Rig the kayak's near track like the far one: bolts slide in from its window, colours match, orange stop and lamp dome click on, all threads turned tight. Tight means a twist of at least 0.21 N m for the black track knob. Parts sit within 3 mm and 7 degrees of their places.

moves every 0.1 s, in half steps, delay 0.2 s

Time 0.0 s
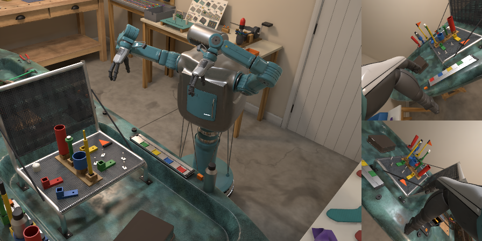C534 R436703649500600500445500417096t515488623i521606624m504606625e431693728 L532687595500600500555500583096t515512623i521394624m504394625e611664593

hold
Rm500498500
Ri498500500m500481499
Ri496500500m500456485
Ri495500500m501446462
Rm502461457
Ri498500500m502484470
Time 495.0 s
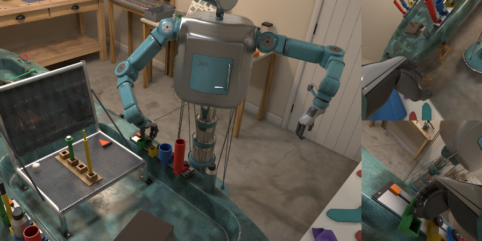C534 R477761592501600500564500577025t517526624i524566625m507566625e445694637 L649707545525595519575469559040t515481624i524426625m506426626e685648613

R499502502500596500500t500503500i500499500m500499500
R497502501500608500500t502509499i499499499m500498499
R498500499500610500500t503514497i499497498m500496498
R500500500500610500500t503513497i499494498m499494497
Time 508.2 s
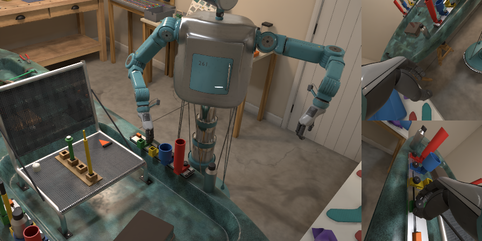C534 R477761591501600500527500404021t514526624i525562625m506563626e452702683 L649707545524595519575469559040t515481624i524426625m506426626e685648613

R499500502500398500500t500498500i500503500m500502500e431448420
R496500500500396500500t500498500i500503500m500503500
R500500500501394498500t500497500i500503500m500503500
R502498501501392498500t500499500
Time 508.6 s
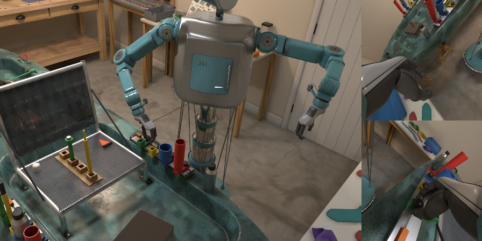C534 R477761592499600500577501437026t514524624i525565626m506566626e438692672 L649707545525595519575469559040t515481624i524426625m506426626e685648613

R502498501501392498500i500503500m500503500
R503500499500392500500t501501500
R503500499500390500500i499502500
R502500501500390500500t501503500i499496500m500496500
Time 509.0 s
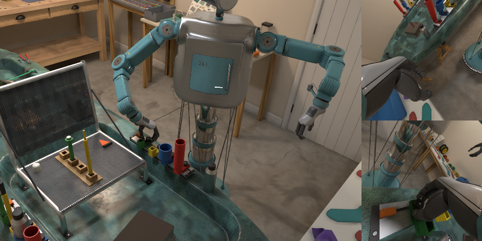C534 R477761592500600500599500510031t514523624i525568626m506569626e439693654 L649707545525595519575469559040t515481624i524426625m506426626e685648613

R500500500500392500500t500505500i499494500m500494499
R499500497501402503500t499500500i500494500m500494499
R502500497501472503500i500494500m500494500
R504502498500554500500i500494500m500498500
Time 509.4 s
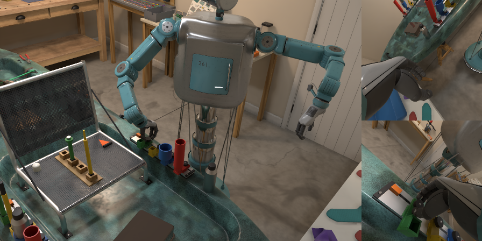C534 R476761592501600500562499578023t517527625i524565626m506565625e445693636 L649707545525595519575469559040t515481624i524426625m506426626e685648613

R501502498500598500500t498503499i500498499m500500499
R499502497500610500500t501510498i499497498m500498498
R501502498500612500500t503515497i499495498m500495498
R501500498500612500500t504510498i499495499m500496499
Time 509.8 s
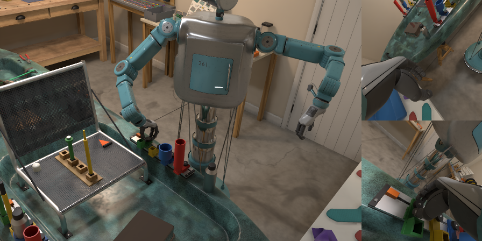C534 R477761592500600500591500540021t514527624i524562626m506564625e442694644 L649707545524595519575469559040t515481624i524426625m506426626e685648613

R501500498500612500500t505510498
R501500498500610500500t505511497i498494498m500495498
R501500498500608500500t506513497m500494498
R500500496498606499500m499492497e522512582
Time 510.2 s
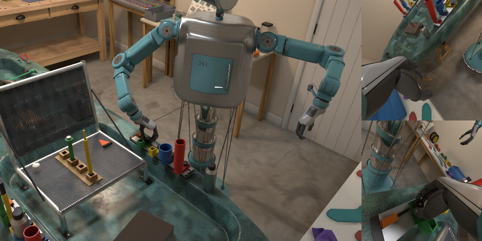C534 R477761592500600501592501461020t515528624i524561625m507565625e438692664 L649707545524595519575469559040t515481624i524426625m506426626e685648613

R502500497498606499500t506513497i498494498e558544587
R501500498498606499500m499493497
R495498497500576500500
R490498497499534502500
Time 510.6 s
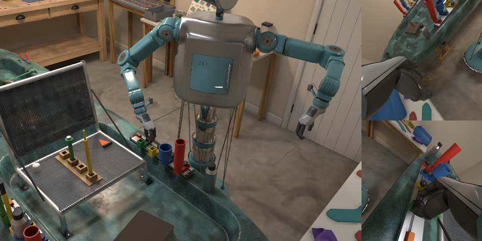C534 R478761592501600500538500408018t517528624i523559625m506565625e448699681 L649707545524595519575469559040t515481624i524426625m506426626e685648613

hold
hold
R492500498501496503500t500508498i499497499
R495500497501486503500t500503499i500498499m500497499
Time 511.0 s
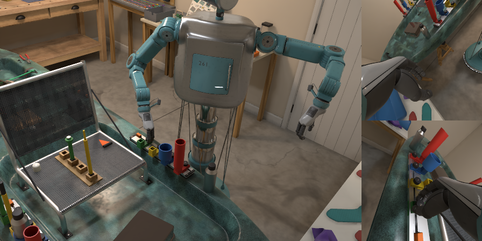C534 R478761592501600500524500403017t520530624i523560625m506565625e453702684 L650707545524595519575469559040t515481624i524426625m506426626e685648613

R497502498502454501500t500499500i500499500m500501500
R497502498500422500500i500501500e416442437
R494502499500406500500t499499500i500502500m500503500e429448427
R493500500500402500500t498498500i500503500m500503500
